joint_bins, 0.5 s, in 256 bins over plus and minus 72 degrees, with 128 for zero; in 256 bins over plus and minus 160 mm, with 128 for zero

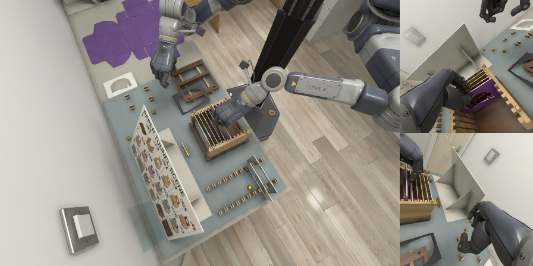R joints 76 47 -52 120 54 -89 3, 451 -317 220, 18 2 -98, 97 17 18, 22, tips 16 21 106, 17 73 107, 6 43 74, -10 40 66, -21 39 60. L joints 16 95 -101 101 49 -51 67, 484 -83 172, 14 -10 -99, -79 59 -17, 0, tips 14 -38 124, 24 -54 126, 4 -54 125, -10 -43 56, -22 -42 51. Torso joints 570. Base. Camera 760 -16 813, -29 -16 -94, -47 88 -1

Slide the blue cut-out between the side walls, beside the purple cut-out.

136 123 128 99 117 143 118 60 128 128 128 128 128 128 128 128 128 128 128 128 128 128 128 129 133 134 129 137 125 124 28 129 132 128 128 124 128 129 124 128 128 129 131 128 130 131 128 128 128 128
